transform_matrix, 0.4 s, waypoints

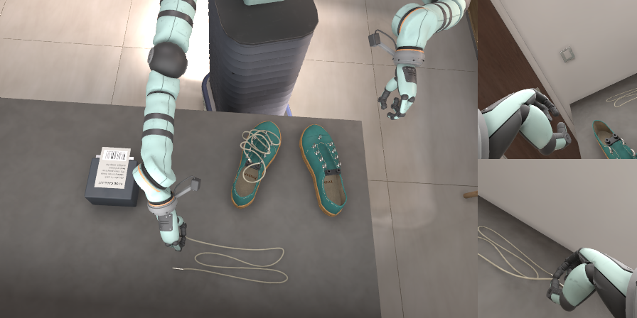R 727 -392 84, 9 29 -95, 95 -32 -1, 0, tips 14 31 90, 16 43 92, 6 37 57. L 583 119 273, 32 -34 -88, -94 1 -34, 7, tips 15 -25 90, 15 -54 92, 5 -36 62. Base. Camera 917 -356 1014, -36 14 -92, 23 97 6
right matrix: 0.308 0.947 0.093 0.727 0.901 -0.322 0.291 -0.392 0.306 -0.006 -0.952 0.084; gripper: 0.000; thumb: 0.014 0.031 0.090; index: 0.016 0.043 0.092; middle: 0.006 0.037 0.057
left matrix: -0.122 -0.940 0.318 0.583 -0.939 0.005 -0.344 0.119 0.322 -0.340 -0.883 0.273; gripper: 0.007; thumb: 0.015 -0.025 0.090; index: 0.015 -0.054 0.092; middle: 0.005 -0.036 0.062
base: 0.000 0.000 0.000

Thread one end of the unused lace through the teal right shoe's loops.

right matrix: 0.308 0.947 0.095 0.726 0.901 -0.322 0.290 -0.392 0.306 -0.003 -0.952 0.086; thumb: 0.015 0.035 0.089; index: 0.017 0.040 0.090; middle: 0.005 0.037 0.057
left matrix: -0.120 -0.940 0.318 0.583 -0.939 0.004 -0.344 0.119 0.322 -0.340 -0.884 0.274; gripper: 0.008; index: 0.014 -0.053 0.092; middle: 0.005 -0.036 0.061
